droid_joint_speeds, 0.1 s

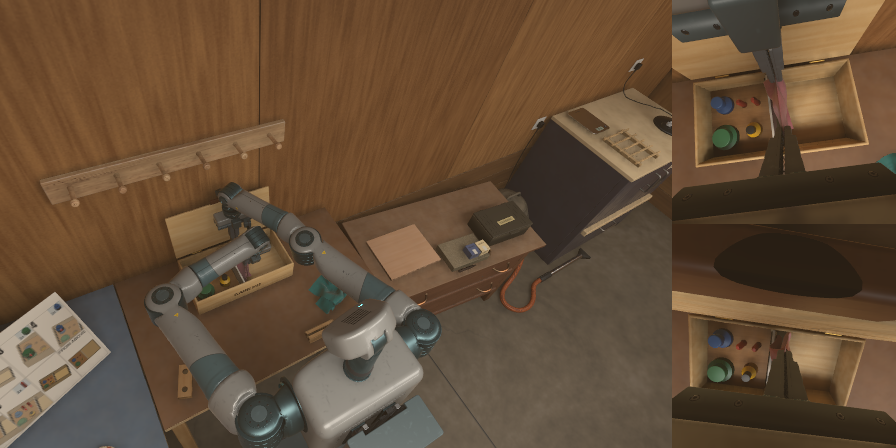R joints 88 -13 -103 13 -78 85 -154, 799 11 157, -1 0 -100, 0 -100 0, 2. L joints 83 16 -89 93 64 -86 78, 685 9 159, 33 0 -95, 0 -100 0, 4. Torso joints 750. Base. Camera -151 355 1537, 47 -42 -77, -51 -85 14

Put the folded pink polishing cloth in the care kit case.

[-0.03, -0.06, 0.00, -0.06, 0.00, -0.01, 0.00, 1.00, -0.03, 0.06, -0.01, 0.05, -0.02, 0.02, 0.00, 0.99, 0.000, 0.000, 0.000, 0.00]
